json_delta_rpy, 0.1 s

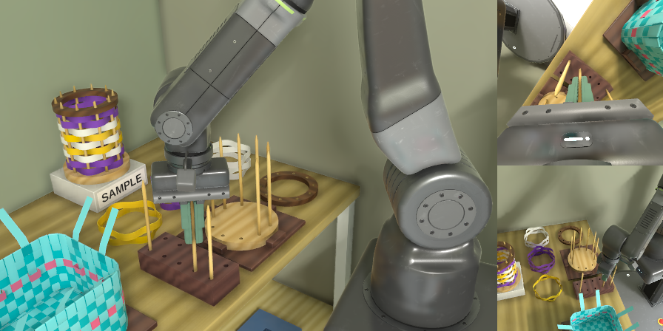R 395 85 110, 3 2 -100, 82 57 4, 5. Camera -23 680 613, 41 -78 -47, -89 -45 -4

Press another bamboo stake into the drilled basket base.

{"arm": {"position": {"x": -0.1, "y": -0.1, "z": 11.1}, "grip": 0.00}}
